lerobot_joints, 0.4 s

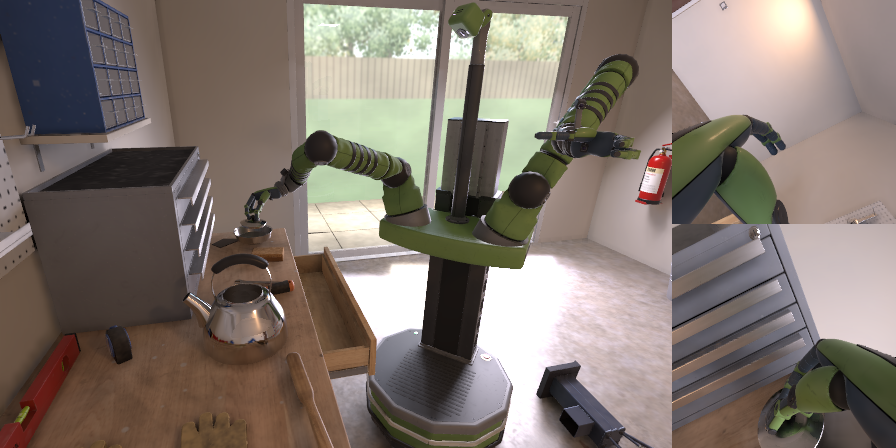R joints 1 67 -94 131 141 95 -57, 427 -638 110, 78 25 -57, 30 -95 0, 5, tips 16 28 147, 14 61 144, 7 35 74. L joints -13 -19 -13 142 20 -43 54, 554 332 483, 92 -38 7, -38 -92 5, 118, tips 15 27 141, 23 -110 144, 6 -110 144. Torso joints 509. Camera 1409 325 584, -80 -49 -35, -53 85 1
{"right_j1.pos": 1.5, "right_j2.pos": 66.5, "right_j3.pos": -93.5, "right_j4.pos": 131.4, "right_j5.pos": 140.7, "right_j6.pos": 94.5, "right_j7.pos": -56.8, "right_grip.pos": 4, "right_thumb_x.pos": 16.4, "right_thumb_y.pos": 27.9, "right_thumb_z.pos": 146.8, "right_index_x.pos": 14.5, "right_index_y.pos": 60.9, "right_index_z.pos": 144.2, "right_middle_x.pos": 6.6, "right_middle_y.pos": 35.3, "right_middle_z.pos": 73.9, "left_j1.pos": -13.2, "left_j2.pos": -18.6, "left_j3.pos": -12.6, "left_j4.pos": 142.1, "left_j5.pos": 20.5, "left_j6.pos": -43.3, "left_j7.pos": 54.4, "left_grip.pos": 100, "left_thumb_x.pos": 15.1, "left_thumb_y.pos": 27.5, "left_thumb_z.pos": 140.9, "left_index_x.pos": 23.2, "left_index_y.pos": -110.2, "left_index_z.pos": 143.8, "left_middle_x.pos": 6.1, "left_middle_y.pos": -110.3, "left_middle_z.pos": 143.7, "t1.pos": 508.6}

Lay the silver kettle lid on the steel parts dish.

{"right_j1.pos": 6.1, "right_j2.pos": 63.4, "right_j3.pos": -90.7, "right_j4.pos": 129.7, "right_j5.pos": 138.7, "right_j6.pos": 94.8, "right_j7.pos": -60.5, "right_grip.pos": 0, "right_thumb_x.pos": 15.6, "right_thumb_y.pos": 43.3, "right_thumb_z.pos": 145.8, "right_index_x.pos": 16.8, "right_index_y.pos": 42.1, "right_index_z.pos": 137.2, "right_middle_x.pos": 6.9, "right_middle_y.pos": 35.3, "right_middle_z.pos": 71.5, "left_j1.pos": -13.2, "left_j2.pos": -18.5, "left_j3.pos": -12.5, "left_j4.pos": 142.1, "left_j5.pos": 20.6, "left_j6.pos": -43.4, "left_j7.pos": 54.4, "left_grip.pos": 100, "left_thumb_x.pos": 15.1, "left_thumb_y.pos": 27.5, "left_thumb_z.pos": 140.9, "left_index_x.pos": 23.2, "left_index_y.pos": -110.2, "left_index_z.pos": 143.8, "left_middle_x.pos": 6.1, "left_middle_y.pos": -110.3, "left_middle_z.pos": 143.7, "t1.pos": 508.8}
